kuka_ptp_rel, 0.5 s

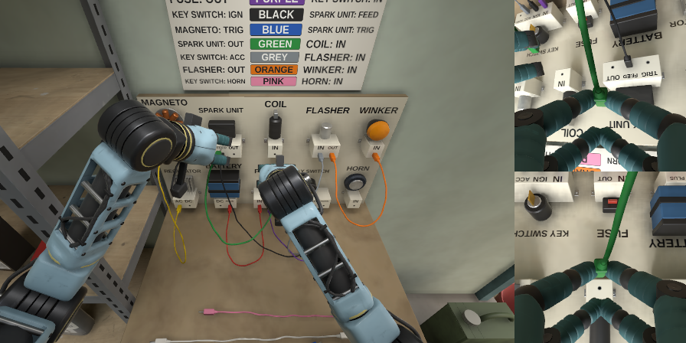R joints 27 -3 -34 107 -18 -84 -59, 592 -46 1095, 83 -1 -56, 1 100 -1, 4, tips 19 -9 129, 19 11 131, -19 5 130, -19 -4 130. L joints 45 20 -29 120 28 -95 -64, 559 86 1197, 74 -27 -62, 34 94 -1, 5, tips 18 11 129, 19 -11 130, -19 -5 130, -19 5 130. Torso joints 791. Base. Head 0 41. Camera 139 1 1500, 75 0 -66, 0 -100 0

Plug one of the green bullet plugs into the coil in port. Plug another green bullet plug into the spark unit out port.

R: PTP_REL {A1 2.36, A2 -0.63, A3 0.83, A4 -3.55, A5 0.86, A6 1.31, A7 -0.15}
R: GRIP(0.0)
R: SET_thumb({thumb_x 0.1, thumb_y -3.7, thumb_z 4.7})
R: SET_index({index_x 0.0, index_y 3.9, index_z 7.0})
R: SET_middle({middle_x 0.0, middle_y 3.8, middle_z 8.0})
R: SET_ring({ring_x 0.0, ring_y -2.9, ring_z 8.0})
L: GRIP(0.4)
L: SET_thumb({thumb_x 0.9, thumb_y 3.1, thumb_z 3.1})
L: SET_index({index_x 0.0, index_y -5.1, index_z 5.0})
L: SET_middle({middle_x 0.0, middle_y -4.1, middle_z 5.1})
L: SET_ring({ring_x 0.0, ring_y 5.1, ring_z 5.1})
